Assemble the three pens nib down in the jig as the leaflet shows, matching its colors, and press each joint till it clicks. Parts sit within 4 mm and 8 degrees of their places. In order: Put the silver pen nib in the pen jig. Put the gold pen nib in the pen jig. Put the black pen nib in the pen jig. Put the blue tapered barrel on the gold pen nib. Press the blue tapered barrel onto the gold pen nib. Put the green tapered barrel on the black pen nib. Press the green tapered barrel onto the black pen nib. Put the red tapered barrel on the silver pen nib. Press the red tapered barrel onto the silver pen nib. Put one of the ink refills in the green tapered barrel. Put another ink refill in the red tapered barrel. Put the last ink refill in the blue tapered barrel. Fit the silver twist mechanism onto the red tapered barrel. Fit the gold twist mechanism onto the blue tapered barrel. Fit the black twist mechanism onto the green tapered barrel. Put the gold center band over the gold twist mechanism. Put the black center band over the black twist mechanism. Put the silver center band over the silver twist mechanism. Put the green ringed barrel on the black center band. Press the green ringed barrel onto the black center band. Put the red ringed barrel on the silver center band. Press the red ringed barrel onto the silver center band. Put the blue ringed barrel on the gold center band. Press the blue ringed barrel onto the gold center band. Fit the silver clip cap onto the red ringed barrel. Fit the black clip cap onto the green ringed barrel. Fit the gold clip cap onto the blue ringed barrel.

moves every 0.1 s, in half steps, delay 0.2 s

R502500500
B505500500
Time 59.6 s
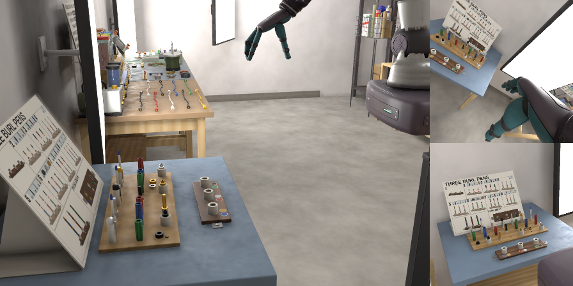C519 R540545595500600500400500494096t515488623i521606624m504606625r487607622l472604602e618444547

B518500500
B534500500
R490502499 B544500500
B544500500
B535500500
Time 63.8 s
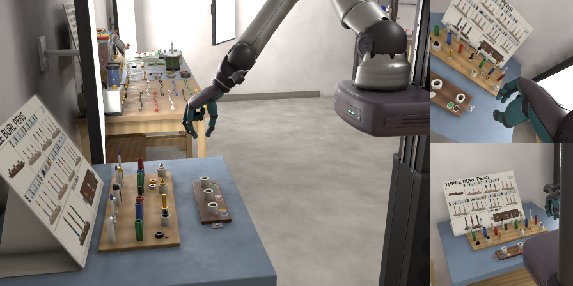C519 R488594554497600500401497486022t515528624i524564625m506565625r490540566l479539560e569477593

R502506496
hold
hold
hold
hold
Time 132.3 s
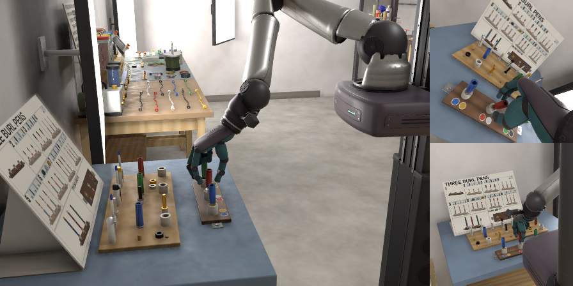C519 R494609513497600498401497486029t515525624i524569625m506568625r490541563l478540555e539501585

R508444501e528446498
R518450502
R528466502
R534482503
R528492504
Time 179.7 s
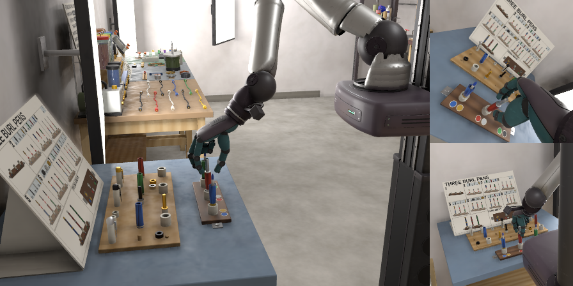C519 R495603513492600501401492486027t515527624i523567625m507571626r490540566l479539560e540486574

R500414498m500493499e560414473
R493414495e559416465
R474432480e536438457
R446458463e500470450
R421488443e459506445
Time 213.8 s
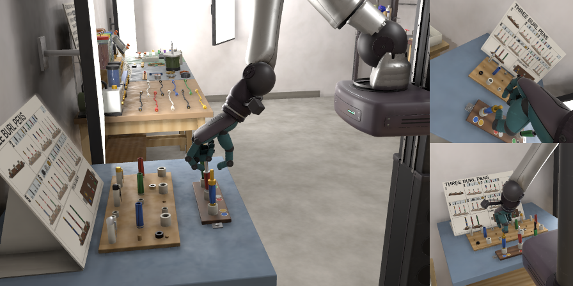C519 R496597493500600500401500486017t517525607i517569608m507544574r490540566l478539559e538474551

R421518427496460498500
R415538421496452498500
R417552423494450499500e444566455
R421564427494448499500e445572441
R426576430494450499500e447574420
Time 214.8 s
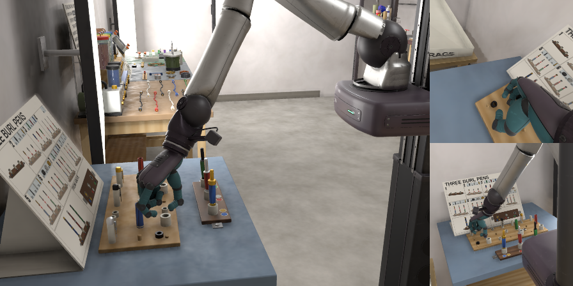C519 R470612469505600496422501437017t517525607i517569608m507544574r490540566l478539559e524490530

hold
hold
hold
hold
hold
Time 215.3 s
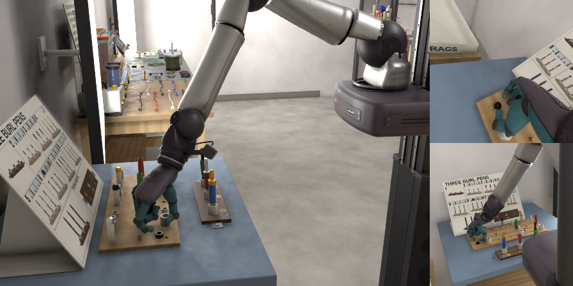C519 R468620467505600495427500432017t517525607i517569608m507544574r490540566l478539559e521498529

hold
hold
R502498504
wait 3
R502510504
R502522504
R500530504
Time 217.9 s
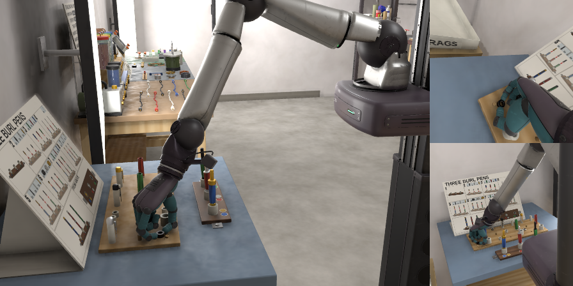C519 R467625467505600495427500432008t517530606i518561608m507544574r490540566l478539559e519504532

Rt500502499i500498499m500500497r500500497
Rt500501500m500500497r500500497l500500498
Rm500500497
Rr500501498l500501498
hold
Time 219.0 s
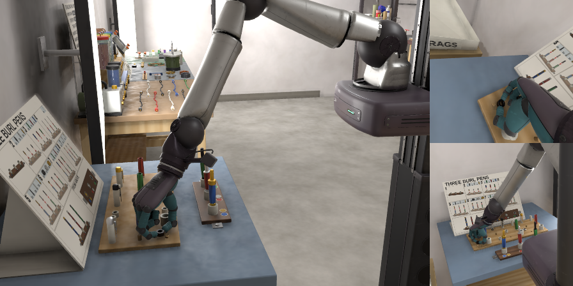C519 R467624467505600495427500432006t518531606i518560607m507544568r490541560l479541554e519503531

R510386527500514500500
R516370543500518500500e574374473
R521364556500522500500e588370472
R527370574500524500500e597376479
R532376586500524500500t499501499i500497499e601386487
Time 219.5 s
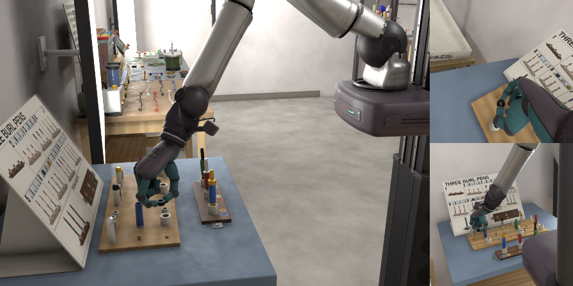C519 R469605471504600495421500438006t518531606i518560607m507544568r490541560l479541554e527486528

R535386597500526500500t499502499i501496499e604398495
R540396607500526498500m500500499r500501499l500500499e604408499
R542408617500528498500t500503499i501495498m500501498r500501498e601420507
R545418624500528498500l500500498e596432514
R548434632500528500500m500501498r500500498e588442524
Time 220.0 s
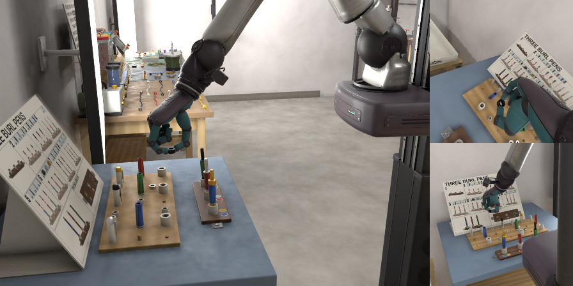C519 R475582488503600494412500452006t517532606i518560608m507544567r490542560l478541554e546464527

R551450640500528500500
R551476642500526500500
R549500640500524498500
R545530622500522498500e512498563
R537554601500520498500e486512549
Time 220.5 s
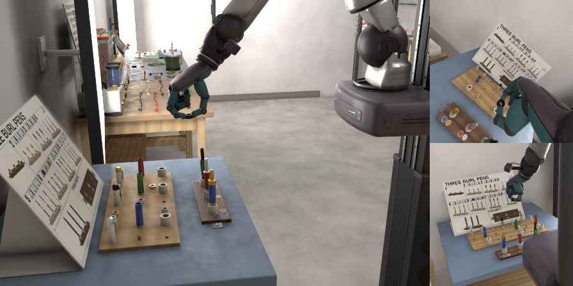C519 R483571511502600493405499468006t518532606i518560608m507545565r490542558l478541552e563452533

R531574580500518498500e459524516
R523592558500516500500e432536482
R515592539502514500500
R506576524
R503552514504508502500
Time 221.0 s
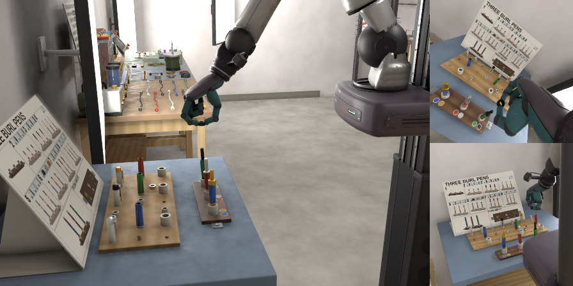C519 R490581531502600492402501481006t518532606i518560608m507545565r490542558l478541552e560454540

R503528508502504502500
hold
hold
hold
hold
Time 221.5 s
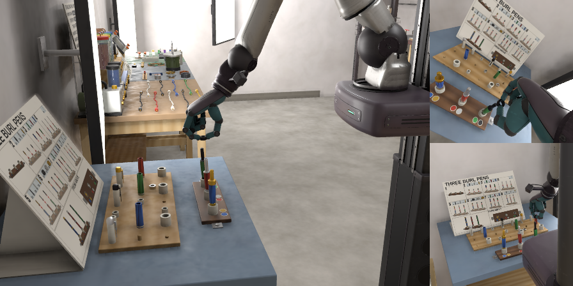C519 R490592534502600493401501486006t518532606i518560608m507545565r490542558l478541552e551460535

R498508500502500502500
R496516498
R496524498504500502500
R498526498
R500522500
R502520500
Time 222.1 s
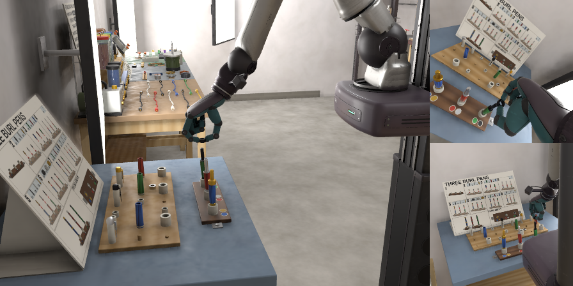C519 R490594533501600494401500486006t518532606i518560608m507545565r490542558l478541552e548462533

R502516500
R502516500
R504522502
R506526503498500502500e476522496
R506530503e472526496
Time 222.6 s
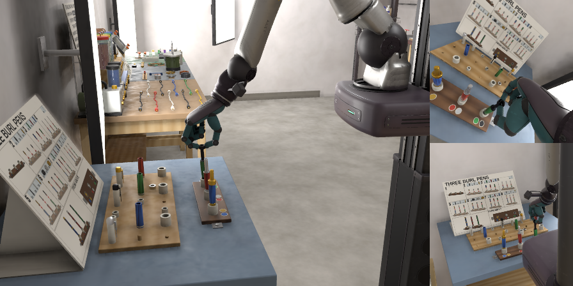C519 R489598533501600495401500486006t518532606i518560608m507545565r490542558l478541552e545465530

R508532503e471528495
R506528501500500502500e475526486
R506524501500500502500e478524482
hold
R504508502
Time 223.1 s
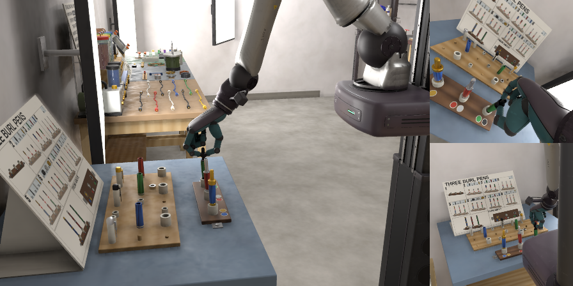C519 R490604533500600494401499486006t518532606i518560608m507545565r490542558l478541552e540469528

hold
hold
hold
Rt499501499i501496498
Ri500499500
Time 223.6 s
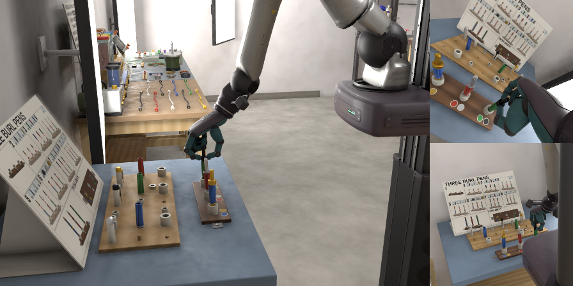C519 R491606533499600494401498486006t518532606i518560608m507545565r490542558l478541552e538471527

Rt500499500i500501500
Rt500496501i499503500
Rt500494501i499505499
Rt500492500i499509499m500499504r500500503l500500502
Rt500496500i500506500m500500506r500500504l500499503
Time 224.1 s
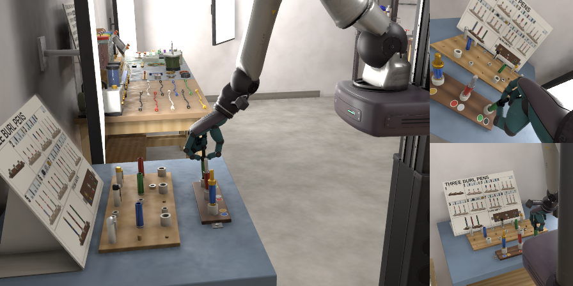C519 R491606533499600494401498486009t517530607i518562608m507545565r490542558l478541552e538471527

Ri500503500m500500506r500499503
R502498500m500500505r500500502l501498503
R502486500r500500502l501499503
R502472502m500499502r500500502
R502446502r500500502l500500502
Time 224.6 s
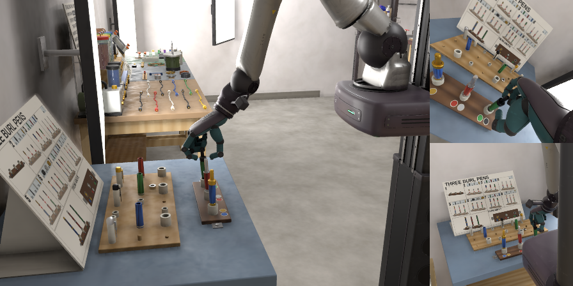C519 R491606533499600494401498486018t517524607i517569608m507544572r490541562l479539556e538471527

R500428502m500500501r499500502
R490426501l500500502
R472440498r500500502
R441472493r500499501e507494530
R413504492500500498500e471524531
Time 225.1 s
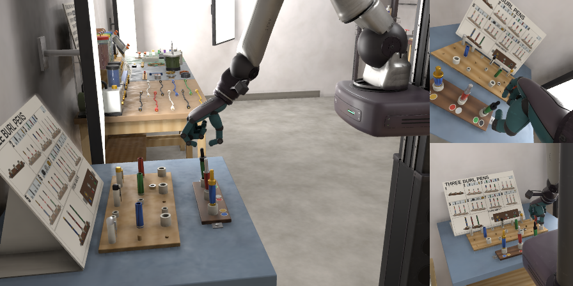C519 R490596533499600494401498486017t517524607i517569608m507544574r490541564l479539559e546464529

R391536490r500499501e439554532
R381558491498500498500e422576531
R381578491e414594526
R391590492
R413596494498500500500
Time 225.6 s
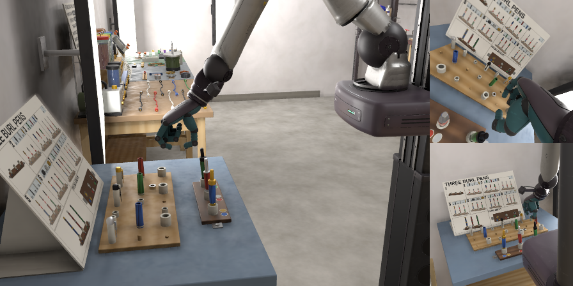C519 R471599532501600494401500486017t517524607i517569608m507544574r490540566l479539560e541468535

R437594496
R464578497
R482558500
R494534501
R498518502
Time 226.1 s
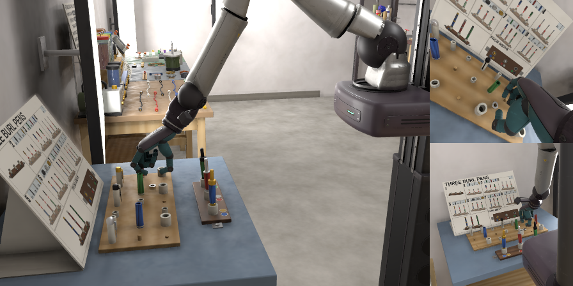C519 R457616531501600493401500486017t517524607i517569608m507544574r490540566l479539560e527487537

hold
hold
hold
hold
R502510500
R502522500
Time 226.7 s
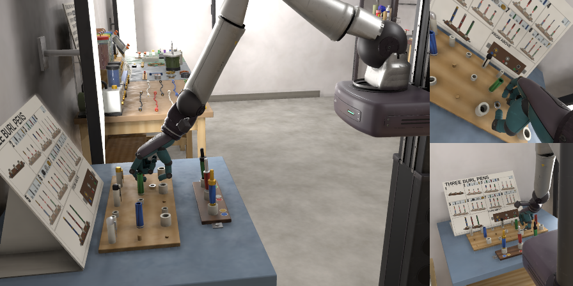C519 R456620531501600493401500486017t517524607i517569608m507544574r490540566l479539560e524491535

R502530500
R502530500
R502522502e490520499
hold
R502504502
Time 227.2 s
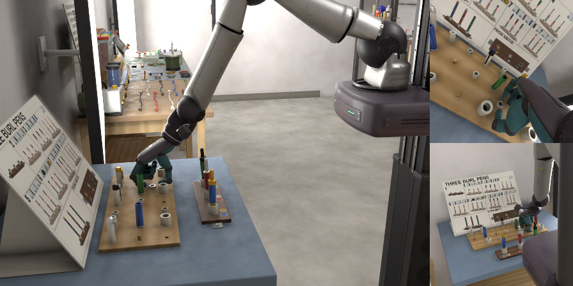C519 R456624530501600493401500486017t517524607i517569608m507544574r490540566l479539560e523494533

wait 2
Rt499500499
hold
Rt500505500i500495500
R504498500
Ri500495500
Ri500495500
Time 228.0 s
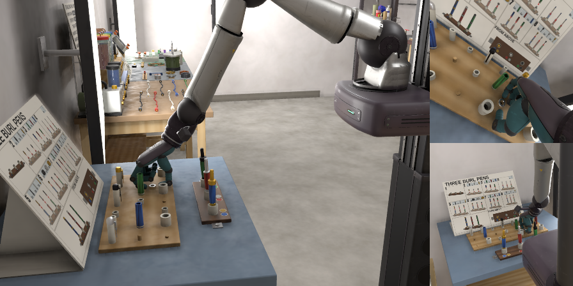C519 R456625531501600493401500486016t517525606i517568607m507544574r490540566l479539560e522495533

Rt500501500i500495500
Rt500497500i501495500
Ri501495500
Ri501495500
Ri500495500
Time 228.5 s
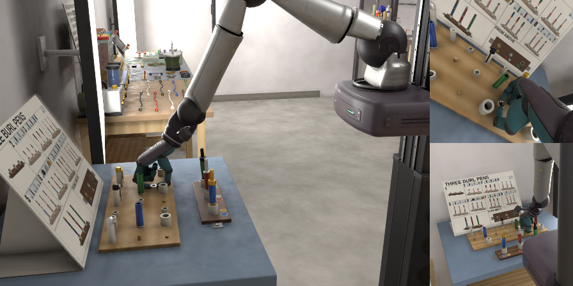C519 R456625530501600493401500486008t517529607i518560608m507544574r490540566l479539560e522495533

Ri500495500
Rt500503499i500499499r500500499
Rt500506498i500498498m500500497r500500497l501500498
Rt500505498l501500497
Rt500504499i501496498m500500497r500500497
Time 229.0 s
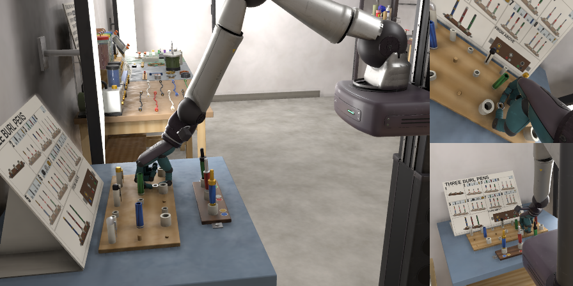C519 R456625530501600493401500486009t517526607i519555608m507544574r490540566l479539560e522495533

Rm500500497r500500497l501500497
R502496500m500500497r500500497
R502490500
R502476500i501494497m500500497r500500497l500501498
R506458499
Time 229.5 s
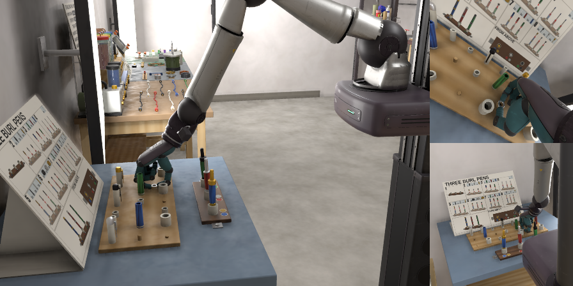C519 R456625530501600493401500486006t518530607i519558609m507544569r490540562l479539556e522495533

R518438494m500500497r500501498
R533418485l500501499e543426504
R552404475
R569398468m500501499r500501499l500501499
R585400462500500498500
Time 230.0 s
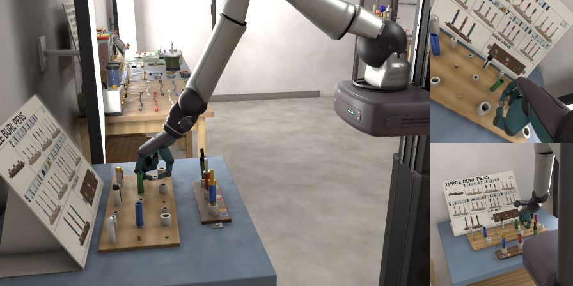C519 R457618530501600493401500486006t518530607i519558609m507544566r490540559l479540554e526488533

R597408457
R604418455r499501499
R610426452e590420456
R606442452e582434457
R599462457e568452456
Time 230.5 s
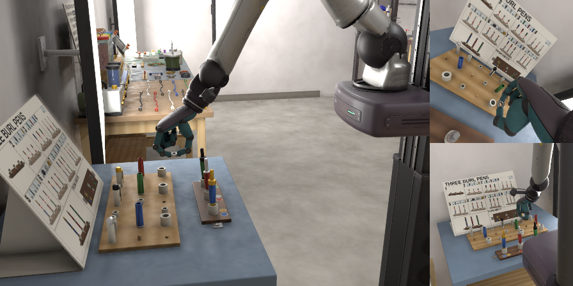C519 R471599523501600493401500486006t518530607i519558609m507545564r490541558l479541552e541469526

R578484469e545474460
R553502481e521492466
R529510489e504502478
R514510495
R508506499
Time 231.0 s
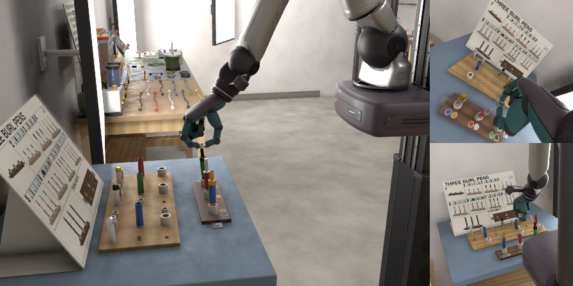C519 R491591514501600493401500486006t518530607i519558609m507545564r490542557l479541552e553460517

hold
hold
hold
hold
R500508502
R498516502
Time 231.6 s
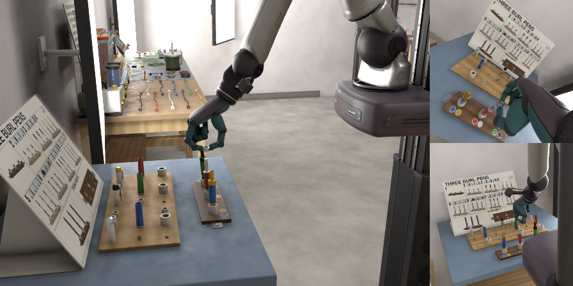C519 R492592513501600493401500486006t518530607i519558609m507545564r490542557l479541552e553460516

R498522502500500498500
R498524502
R500522502
R502518502
R502516500
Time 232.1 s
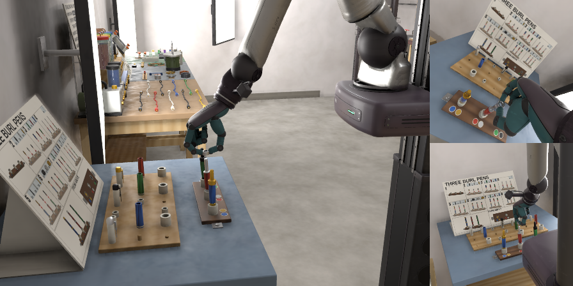C519 R492595513502600493401501486006t518530607i519558609m507545564r490542557l479541552e550462514

R502516500
R504520502e485522471
R504526502500500502500
R506530501
R508532501500500504500
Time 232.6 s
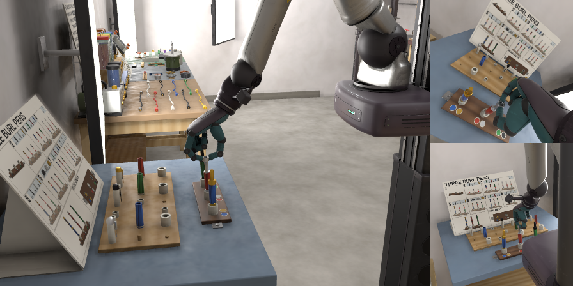C519 R492599513502600493401501486006t518530607i519558609m507545564r490542557l479541552e547466512

R508528503
R506522503
R504514502
hold
hold
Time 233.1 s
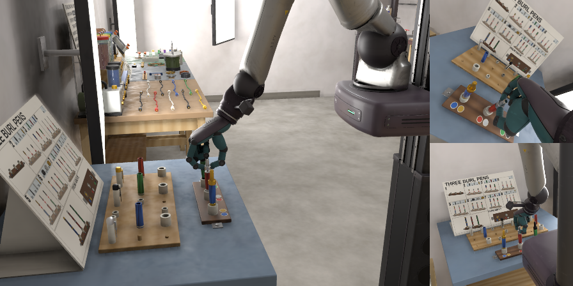C519 R493605513501600493401500486006t518530607i519558609m507545564r490542557l478541552e543471505

hold
hold
Rt499501499i500497498
Rt501500500i500499500
Rt500498500i500502500
Rt500495500i500504500
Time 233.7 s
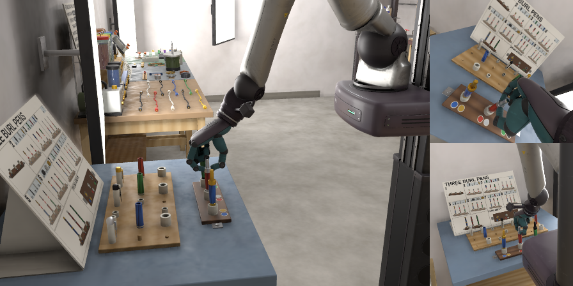C519 R493606513501600493401500486007t517530607i518558609m507545564r490542557l478541552e543472505

Rt499491500i499512499m500499502r500500502l500500502
Rt499492501m500499505l500500503
Rt500499499i499507499m500500506r500498506l500499503
Rm499500506r500499505l500500503
R502494502t500503499i500499500m499500505r500500503l500500502
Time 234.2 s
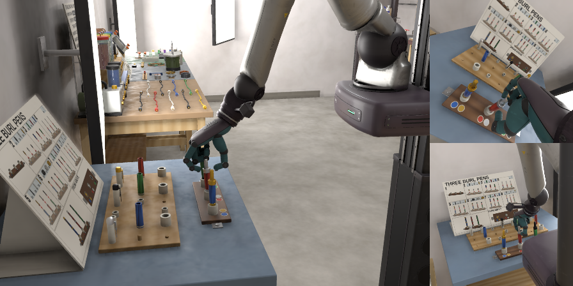C519 R493606513501600493401500486021t517521607i517569608m507544568r490542559l478541554e543472505

R502484502r500500502l500500502
R502466502r500500502
R502446502
R496436502r500500502l501500501
R484436505
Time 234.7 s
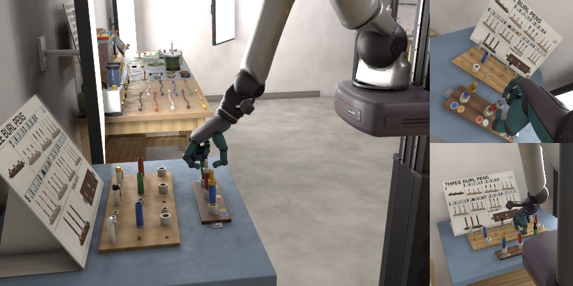C519 R493604513501600493401500486018t517524606i517569608m506544574r490541564l478540558e544471505

R477444508e531460551
R473456508l500499501
R478468506
R486482503
hold
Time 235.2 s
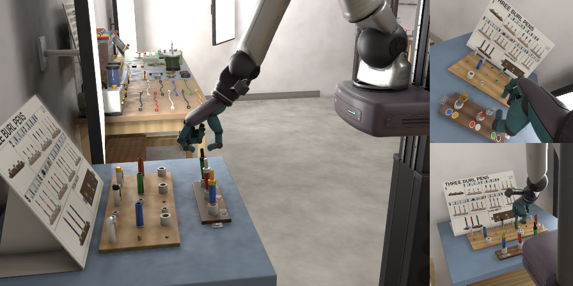C519 R489592514501600493401500486017t517524606i517569608m506544574r490541566l478540559e551462513

hold
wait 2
Rt500500501i499501502m500500501
Rt501495508i499509510m500500512
Rt502482517i501522517m499513534
Rt499470516i503531514m499543548
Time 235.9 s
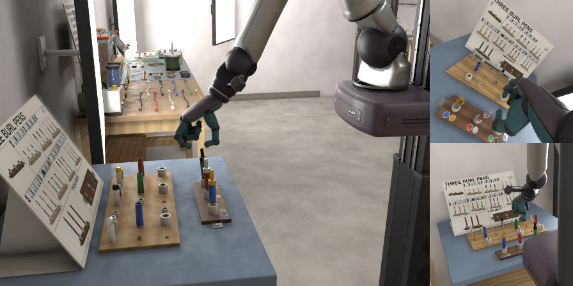C519 R488591514501600493401500486018t517524606i517569608m506544574r490541566l478539559e552461515

Rt498470508i505523506m501558538
Rt498481501i505514499m501544518
Rt498492499i505505499m501524502
Rt499496499m501511499
hold
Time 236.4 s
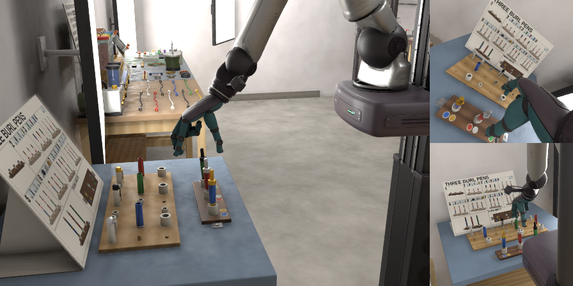C519 R488591514501600493401500486092t516491624i521601626m506596626r490541566l478539559e552461515

hold
Rm500501500
hold
R502496502t500509501i500494501m500495500
R498488504t500517501i500485501m500487500
R488478505t500516501i500485501
R461474510502500502500t500513500i500488500m500488500
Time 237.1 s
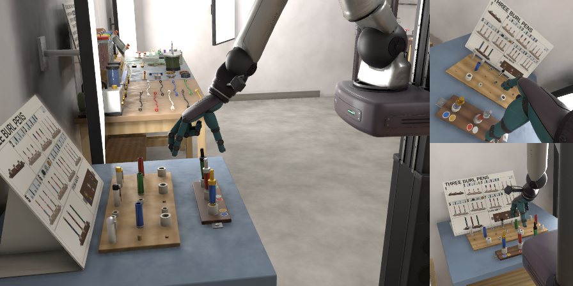C519 R488591514501600493401500486096t515489623i524605625m507605625r490541566l478539559e552461515

R429474512502500504500t500514500i500488500m500488500
R397490519505500506500t500515500i500488500m500488500
R376506523507500505500t500514500i500488500m500488500e438542546
R366528526509500507500t500511500i500488500m500488500e421562539
R364544524509502507500t500507500i500490500m500488500e414576532
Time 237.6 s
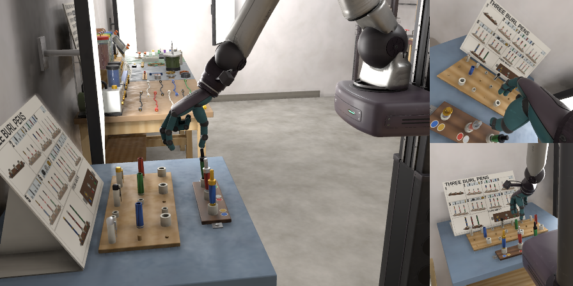C519 R479587516499600495401499486055t515514624i524582625m507585625r490541566l478539559e551461521

R382558523507502507500t500501500i500495500m500493500e417584509
R405570518507500505500t500502500i500497500m500495500
R439582513i500497500m500499500l501500500
R469590509502500504500t500511498i499493499m500495499r500500498l501500499
R488586503t500502500i500498500m500498500r500500499l501500500
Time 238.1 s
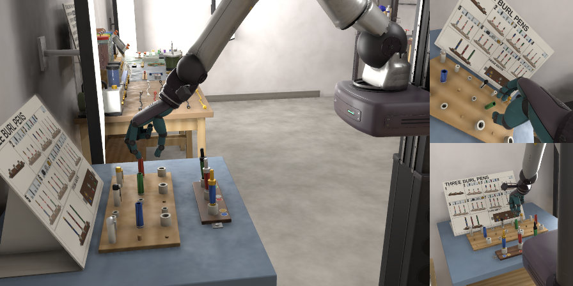C519 R454596520496600500401496486032t515523624i524570626m506571625r490541566l478539559e535474527

R498576500t500499500i500502500m500499500r500499500
R502558500r500500501
R502542500e484540473
R502528502
hold
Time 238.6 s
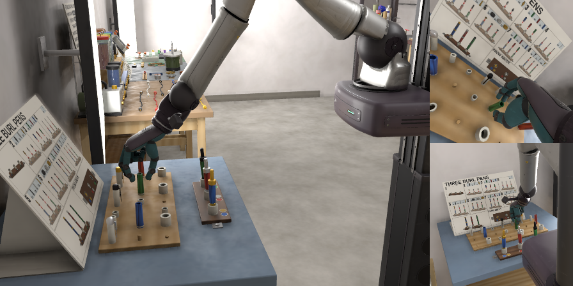C519 R450611521495600501401495486026t515527624i524567625m506568625r490540566l479539559e527488516

hold
hold
hold
Rt500504500i500495500m500496500
hold
Rt500504500i500495500m500495500
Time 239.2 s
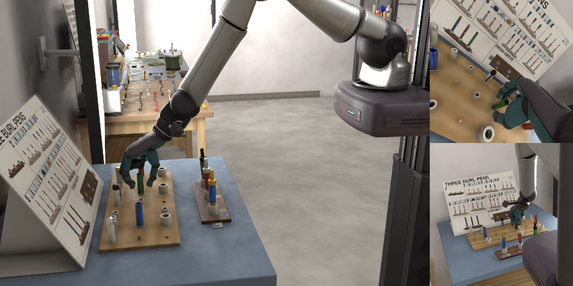C519 R450615521495600501401495486028t515525624i524569625m507568625r490540566l479539559e526491514

Rt500503500i500495500m500495500
Rt500503500i500495500m500495500
Rt500503500i500495500m500495500
Rt500503500i500494500m500495500
Rt500503500i500494500m500495500
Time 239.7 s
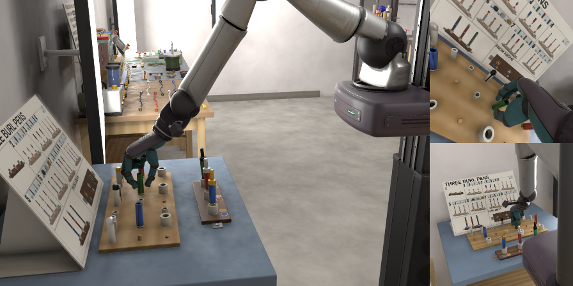C519 R450615521495600501401495486017t515530624i524562626m506562625r490540566l479539559e526491514

Rt500499500i500494500m500498500
Rt500506499i499497499m500498499r500500499
Rt501513496i498495497m499495497r500500497l500500498
R504500502t501517494i498494496m499494496
Rt501512496i499495497m499495497r500500497l501500497
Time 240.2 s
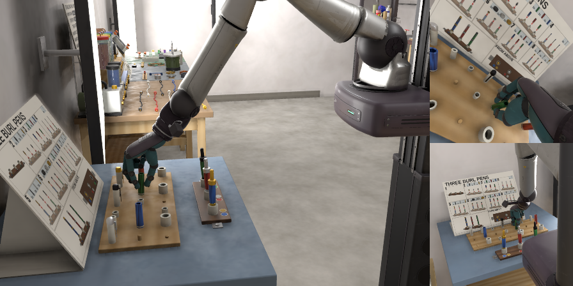C519 R450615521495600501401495486010t515531624i524555626m507557626r490540566l479539559e526491514

Rt501512496i499494498m500493497r500500497
Rm500492497l501501498
Ri498493498r500500497l500500498
hold
Rt500513497r500500497l500500498
